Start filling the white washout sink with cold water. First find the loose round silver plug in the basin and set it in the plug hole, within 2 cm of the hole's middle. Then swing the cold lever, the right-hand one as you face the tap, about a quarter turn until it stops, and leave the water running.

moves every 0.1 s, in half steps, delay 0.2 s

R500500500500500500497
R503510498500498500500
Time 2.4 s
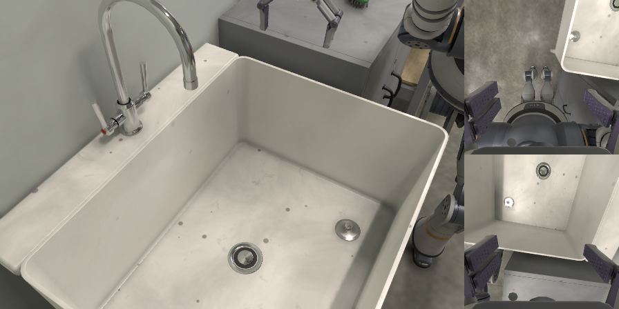C548 R531615436500600500407500538120e593584439 L637615412500600500407500538120e697584396

R511526494497496500490
R520546487496494501500
R528564481494490502488
R536582477493488501500e553518464
R540594476493486501491e552524462
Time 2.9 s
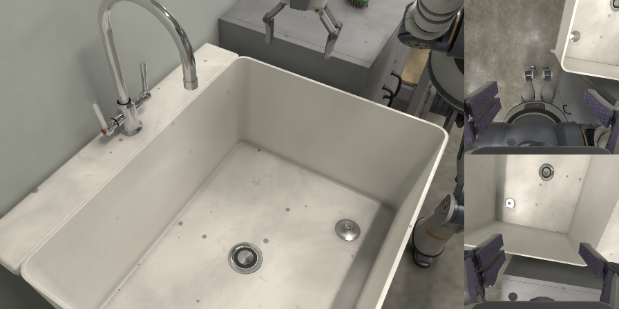C548 R534624434499600497406500534103e600585435 L637615412500600500407500538120e697584396

R542598475493486501500e550526466
R542600472493486501491e547520476
R542598475492486499500e541506491
R542598475490486500491e534498499
R542596475490486500500e525492506
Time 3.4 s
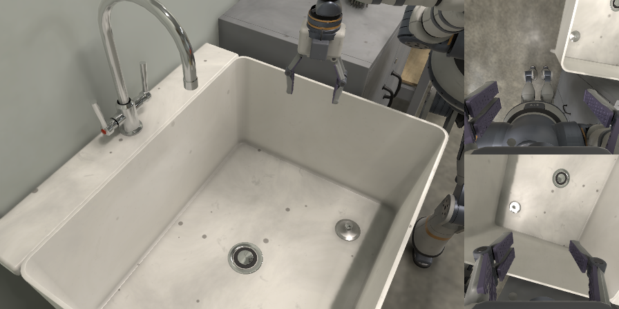C548 R544649427500599490402502522085e612590428 L637615412500600500407500538120e697584396

R540598474491486502492e514484515
R543600474491484502500e504482518
R543596474491484502491e490484516
R543596474490486500500
R542596472490486500492
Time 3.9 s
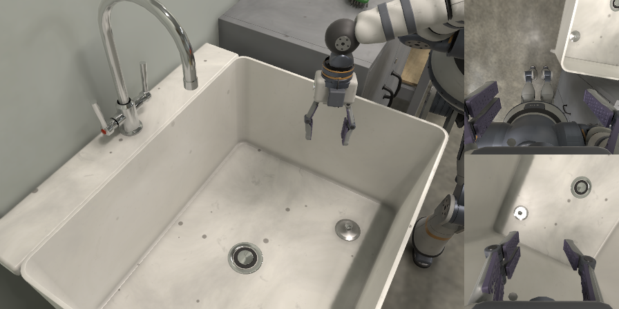C548 R555675421500598482400502508061e615587431 L637615412500600500407500538120e697584396

R542598475490486500500e472524481
R540598474490486500491e469530476
R542600475490486500500e464540470
R540598474491486502493e466548466
R539594475491486502500e469556466
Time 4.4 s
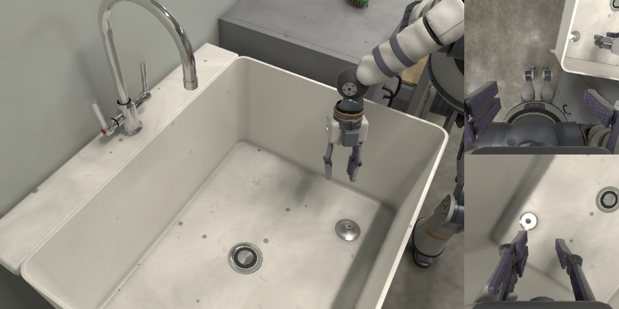C548 R566701414503597474400502495044e607593426 L637615412500600500407500538120e697584396

R536588474490486500497e465552471
R530572479490488500500e473552475
R520552484493492501500e490544477
R510532490496496501500e498530484
hold
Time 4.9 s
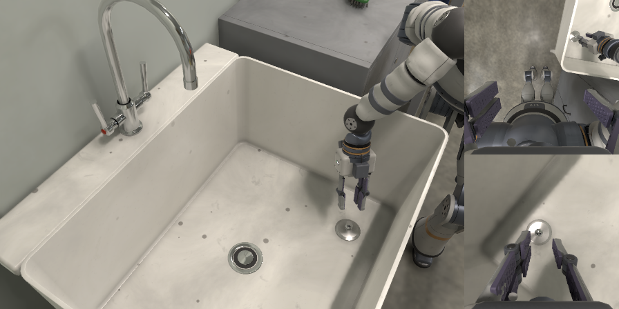C548 R575721409505595469401500485034e601606418 L637615412500600500407500538120e697584396

R500502497
hold
hold
hold
R499512498
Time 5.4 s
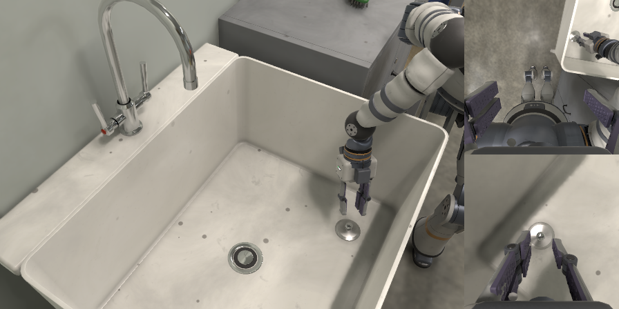C548 R575723408505595468401500484034e601608418 L637615412500600500407500538120e697584396

R500524497
R502538496
R502544493
R502546493
R503544495
R502534496
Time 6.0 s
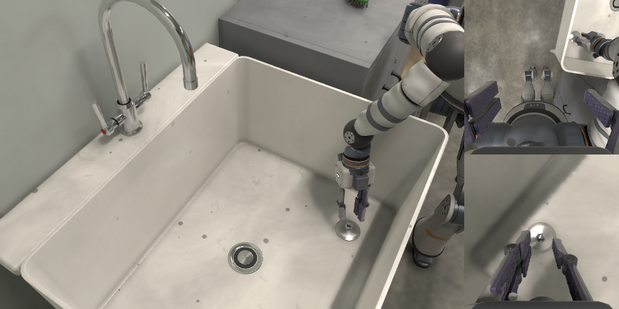C548 R575731407505595468401500484034e600617414 L637615412500600500407500538120e697584396

R502524496
R502512499
hold
hold
R500500500500500500466
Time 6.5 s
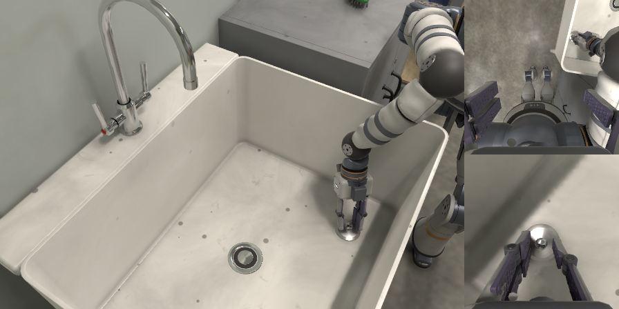C548 R576737406505595468401500484034e599622413 L637615412500600500407500538120e697584396

hold
hold
hold
hold
hold
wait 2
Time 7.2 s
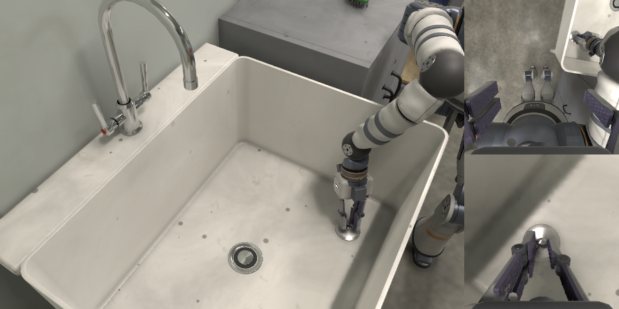C548 R576737406505595468401500484019e599622413 L637615412500600500407500538120e697584396

R500498500
R500494500
R500488500
R497478500
R493470498
R489470496
R486476495
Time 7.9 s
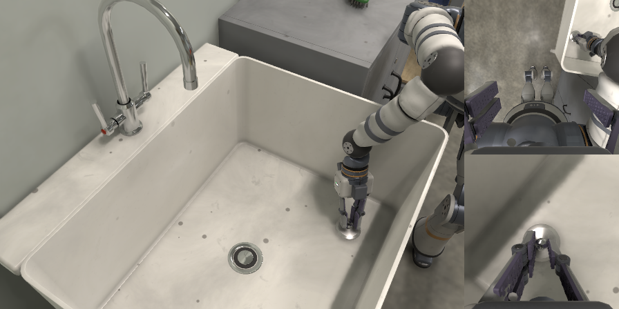C548 R576734406505595468401500484019e600618414 L637615412500600500407500538120e697584396

R490484497
hold
hold
hold
R482500494500506500500
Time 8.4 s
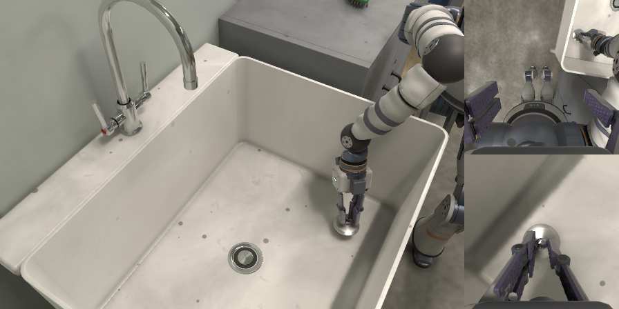C548 R574730406505595468401500484019e599615415 L637615412500600500407500538120e697584396

R463500488500512500500
R438500482500520500500
R422500478500528500500
R407500471500534500500
R397500469498536501500
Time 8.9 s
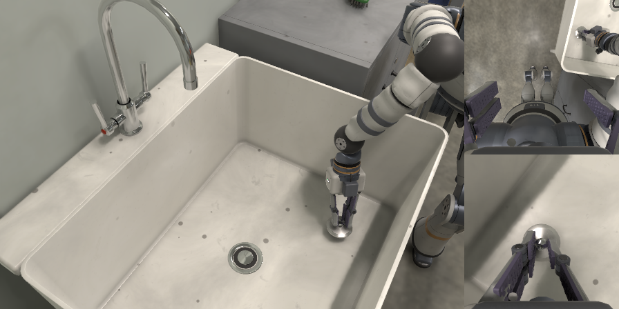C548 R565730403502595468400500494019e591615417 L637615412500600500407500538120e697584396

R391498468500538503500
R391498468500538503500
R393498467500538503500
R392498465498540501500
R392498465498540501500
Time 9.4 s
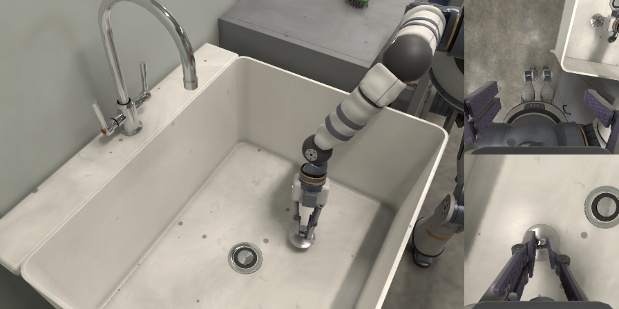C548 R538730395492595469403500526019e580621421 L637615412500600500407500538120e697584396

R394500466498538501500
R405510470498532504500
R422522475498526504500
R451530483497514502500
R474532490498506501500
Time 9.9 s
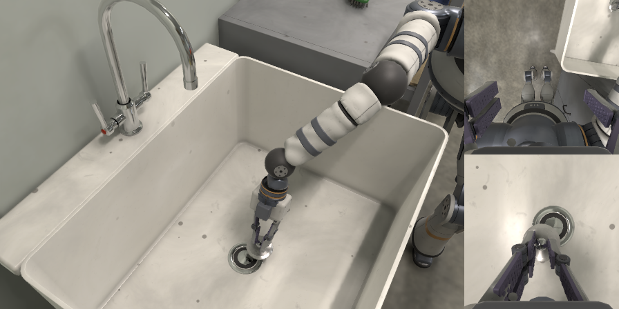C548 R512731388483595474416500555019e573640423 L637615412500600500407500538120e697584396

R489526496
R498518497
R502510499
R503506500500500500515
hold
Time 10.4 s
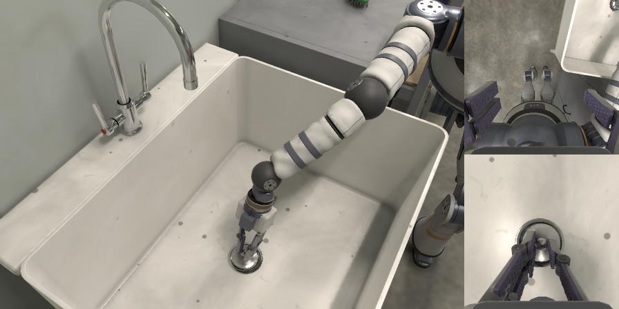C548 R507737386480595474419499559019e570648426 L637615412500600500407500538120e697584396

hold
hold
hold
hold
hold
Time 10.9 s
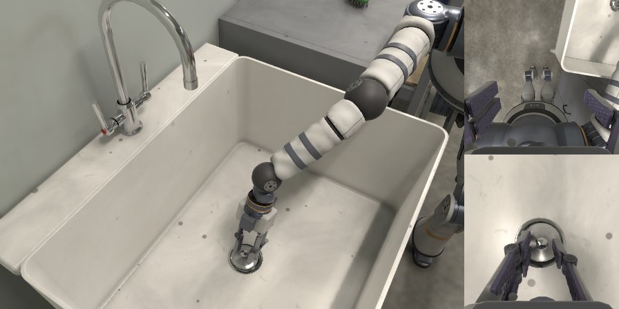C548 R507738386480595474419499559034e570648426 L637615412500600500407500538120e697584396

hold
R501482502
R502462506
R500436510498502501500e515436483
R495418517495502504500e519422485
R486404521492504506500
